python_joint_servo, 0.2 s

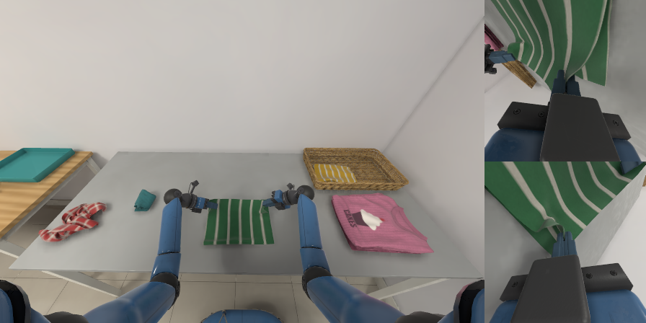R joints 7 18 84 44 -90 -168, 593 -122 871, 23 68 -70, 15 68 71, 2. L joints 10 15 87 45 -91 154, 581 145 869, 26 -67 -70, 44 72 -53, 6. Torso joints 668. Base. Head 0 42. Camera 114 0 1600, 74 0 -67, 0 -100 0
right.servo_j([0.124, 0.310, 1.470, 0.776, -1.570, -2.928])
right.gripper.move(0.002)
left.servo_j([0.174, 0.268, 1.523, 0.780, -1.587, 2.695])
left.gripper.move(0.006)
torso.move(0.668)
base.move(0.000, 0.000, 0.000)
head.move(0.000, 0.734)

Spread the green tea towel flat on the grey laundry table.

right.servo_j([0.109, 0.367, 1.348, 0.749, -1.521, -2.924])
right.gripper.move(0.000)
left.servo_j([0.161, 0.317, 1.419, 0.746, -1.542, 2.680])
left.gripper.move(0.000)
head.move(0.000, 0.736)
